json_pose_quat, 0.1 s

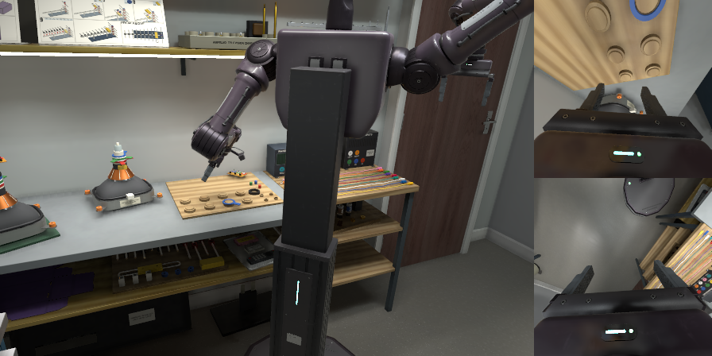R 286 -362 505, 0 0 -100, 19 98 0, 110. L 198 522 132, -19 46 -87, -92 -39 0, 66. Base. Camera -1006 -219 661, 87 34 -36, 38 -93 3
{"right": {"position": [0.286, -0.362, 0.505], "rotation": [0.002, 0.097, 0.995, 0.001], "gripper": 0.110}, "left": {"position": [0.198, 0.522, 0.132], "rotation": [0.143, -0.804, 0.536, 0.215], "gripper": 0.066}, "base": [0.000, 0.000, 0.000]}

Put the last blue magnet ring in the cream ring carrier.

{"left": {"position": [0.205, 0.476, 0.107], "rotation": [0.151, -0.782, 0.567, 0.209]}}
